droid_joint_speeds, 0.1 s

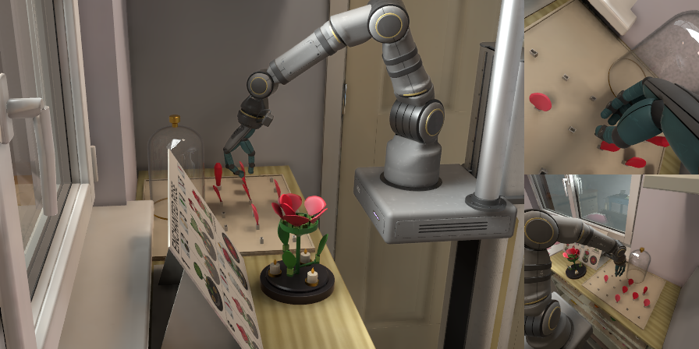R joints -31 19 -42 113 23 36 -17, 464 -32 125, -32 4 -95, 94 -12 -32, 11, tips 13 28 104, 18 51 105, 4 51 105. Torso joints 587. Base. Camera 626 1455 711, -13 -92 -37, -99 13 1

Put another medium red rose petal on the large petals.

[0.58, 0.38, 0.22, -0.22, 0.47, 0.00, -0.97, 0.86, 0.000, 0.000, 0.000, 0.000, 0.000, 0.000, 0.000, 0.000, 0.000, -0.005, 0.000, 0.000, 0.00]
